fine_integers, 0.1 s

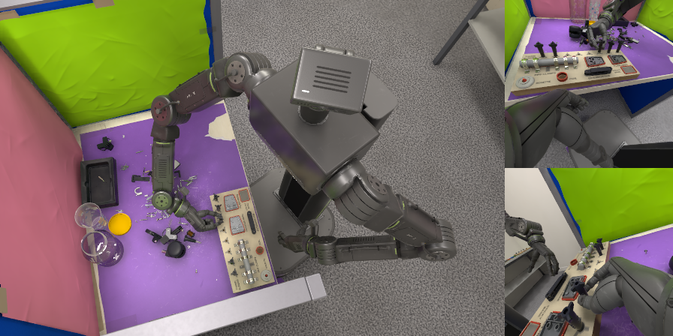R 301 -51 43, -83 36 -42, 42 91 -5, 2, tips 14 28 104, 13 48 106, 6 37 57, -8 35 51, -18 34 46. L 120 127 41, -48 -49 -73, -88 30 38, 81, tips 13 10 103, 18 -89 104, 3 -90 105, -11 -90 102, -24 -88 86. Base. Camera 457 249 1385, -25 -26 -93, -79 61 4
30092,-5062,4338,-4657,-19621,-2260,169,1358,2844,10429,1350,4829,10551,569,3718,5741,-839,3515,5098,-1765,3378,4590,12043,12694,4123,15144,-18437,1000,8060,1266,1035,10330,1773,-8904,10425,334,-8953,10525,-1055,-9012,10209,-2366,-8788,8574,0,0,0

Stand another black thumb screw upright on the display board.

30080,-4982,3991,-4672,-19661,-2246,0,1378,3336,10335,1428,4296,10387,568,3717,5705,-850,3515,5059,-1727,3381,4587,12050,12686,4123,15145,-18443,1007,8060,1263,1035,10330,1775,-8904,10426,334,-8953,10525,-1056,-9012,10210,-2366,-8787,8574,-14,-9,0
